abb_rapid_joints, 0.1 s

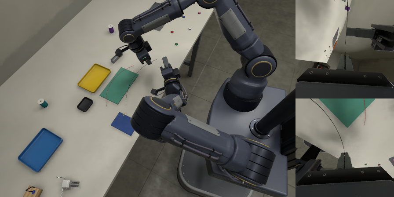R joints -9 48 7 72 -31 87 -12, 513 -168 899, -26 -21 -94, 62 -78 0, 1. L joints -8 63 24 117 145 57 82, 434 -184 915, 46 -89 -2, 29 13 95, 2. Torso joints 450. Camera 282 408 1619, 21 -46 -87, -95 -31 -6
T_ROB_R: MoveAbsJ [-8.5,47.6,7.1,72.1,-31.3,86.7,-12.0], vmax, fine, tool0;
T_ROB_R: g_MoveTo 0.9;
T_ROB_L: MoveAbsJ [-7.7,63.4,23.5,117.4,145.2,57.1,81.5], vmax, fine, tool0;
T_ROB_L: g_MoveTo 1.9;
Set_torso [450.4];

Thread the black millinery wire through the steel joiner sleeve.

T_ROB_R: MoveAbsJ [-8.7,47.9,7.0,71.7,-31.3,87.5,-12.0], vmax, fine, tool0;
T_ROB_R: g_MoveTo 3.7;
T_ROB_L: MoveAbsJ [-8.5,65.0,23.7,114.5,145.3,55.8,81.8], vmax, fine, tool0;
T_ROB_L: g_MoveTo 4.7;
